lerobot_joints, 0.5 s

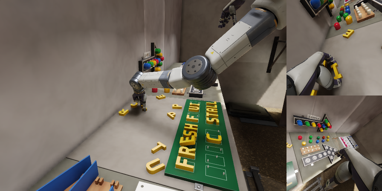R joints 99 10 -76 100 -116 102 -96, 516 58 461, 0 0 -100, 100 0 0, 96, tips 15 -12 123, 21 106 124, 4 106 125, -13 107 122, -28 104 102. L joints 15 42 7 51 70 -55 -47, 516 571 16, -1 -12 -99, -99 10 0, 51, tips 15 -14 124, 23 -80 125, 6 -80 125, -10 -40 64, -21 -40 58. Torso joints 882. Base. Camera -345 784 413, 91 -22 -34, -25 -97 -3
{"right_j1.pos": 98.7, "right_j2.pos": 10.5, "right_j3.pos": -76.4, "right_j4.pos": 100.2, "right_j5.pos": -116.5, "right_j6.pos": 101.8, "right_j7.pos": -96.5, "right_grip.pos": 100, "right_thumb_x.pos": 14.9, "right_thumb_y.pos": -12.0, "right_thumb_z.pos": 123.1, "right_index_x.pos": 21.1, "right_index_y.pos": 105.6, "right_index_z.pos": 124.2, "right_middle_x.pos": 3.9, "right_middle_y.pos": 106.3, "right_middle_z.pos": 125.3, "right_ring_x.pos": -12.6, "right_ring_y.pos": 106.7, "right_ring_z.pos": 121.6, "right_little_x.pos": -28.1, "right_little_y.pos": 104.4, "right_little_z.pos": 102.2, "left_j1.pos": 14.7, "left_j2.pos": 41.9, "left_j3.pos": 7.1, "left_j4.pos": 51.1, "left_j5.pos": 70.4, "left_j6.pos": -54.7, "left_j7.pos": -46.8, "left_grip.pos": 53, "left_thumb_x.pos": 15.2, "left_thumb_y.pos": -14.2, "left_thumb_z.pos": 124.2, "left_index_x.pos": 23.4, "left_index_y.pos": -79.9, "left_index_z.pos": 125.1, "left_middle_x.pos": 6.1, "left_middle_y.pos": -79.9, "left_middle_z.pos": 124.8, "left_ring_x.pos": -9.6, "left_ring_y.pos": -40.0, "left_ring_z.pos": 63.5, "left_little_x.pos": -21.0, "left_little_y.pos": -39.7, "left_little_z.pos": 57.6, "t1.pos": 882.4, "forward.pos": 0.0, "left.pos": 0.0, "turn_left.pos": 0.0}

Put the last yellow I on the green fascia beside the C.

{"right_j1.pos": 98.7, "right_j2.pos": 10.5, "right_j3.pos": -76.3, "right_j4.pos": 100.3, "right_j5.pos": -116.5, "right_j6.pos": 101.9, "right_j7.pos": -96.4, "right_grip.pos": 100, "right_thumb_x.pos": 14.9, "right_thumb_y.pos": -12.0, "right_thumb_z.pos": 123.1, "right_index_x.pos": 21.1, "right_index_y.pos": 105.6, "right_index_z.pos": 124.3, "right_middle_x.pos": 3.9, "right_middle_y.pos": 106.3, "right_middle_z.pos": 125.3, "right_ring_x.pos": -12.6, "right_ring_y.pos": 106.7, "right_ring_z.pos": 121.6, "right_little_x.pos": -28.1, "right_little_y.pos": 104.4, "right_little_z.pos": 102.2, "left_j1.pos": 11.0, "left_j2.pos": 44.3, "left_j3.pos": 8.4, "left_j4.pos": 58.4, "left_j5.pos": 71.4, "left_j6.pos": -58.2, "left_j7.pos": -44.0, "left_grip.pos": 37, "left_thumb_x.pos": 16.0, "left_thumb_y.pos": -29.8, "left_thumb_z.pos": 122.3, "left_index_x.pos": 23.5, "left_index_y.pos": -71.1, "left_index_z.pos": 124.4, "left_middle_x.pos": 6.1, "left_middle_y.pos": -71.2, "left_middle_z.pos": 123.1, "left_ring_x.pos": -9.5, "left_ring_y.pos": -40.0, "left_ring_z.pos": 59.0, "left_little_x.pos": -20.9, "left_little_y.pos": -39.8, "left_little_z.pos": 54.8, "t1.pos": 882.4, "forward.pos": 0.1, "left.pos": 0.0, "turn_left.pos": 0.0}
